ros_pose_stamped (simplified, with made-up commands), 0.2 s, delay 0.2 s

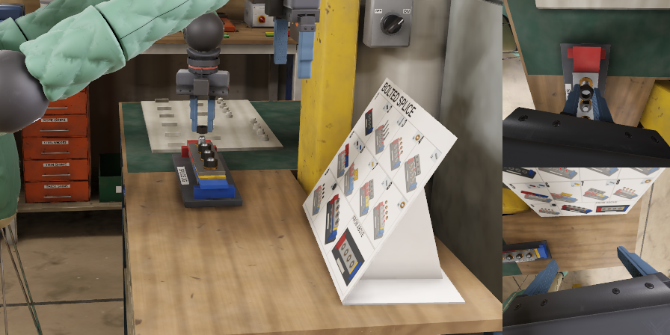R 604 -712 332, 0 0 -100, 0 -100 0, 110. L 568 -237 104, 0 0 -100, 95 -32 0, 23. Camera 164 -1978 581, 27 91 -30, 96 -28 3
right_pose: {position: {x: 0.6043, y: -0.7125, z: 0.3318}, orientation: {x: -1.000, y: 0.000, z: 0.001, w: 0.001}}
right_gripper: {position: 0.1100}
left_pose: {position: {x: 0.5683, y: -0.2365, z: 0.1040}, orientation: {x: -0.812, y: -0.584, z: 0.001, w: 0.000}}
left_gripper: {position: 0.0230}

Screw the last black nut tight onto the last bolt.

right_pose: {position: {x: 0.6044, y: -0.7125, z: 0.3317}, orientation: {x: -1.000, y: 0.000, z: 0.002, w: 0.000}}
left_pose: {position: {x: 0.5684, y: -0.2356, z: 0.0864}, orientation: {x: -0.812, y: -0.584, z: 0.001, w: 0.000}}
left_gripper: {position: 0.0002}
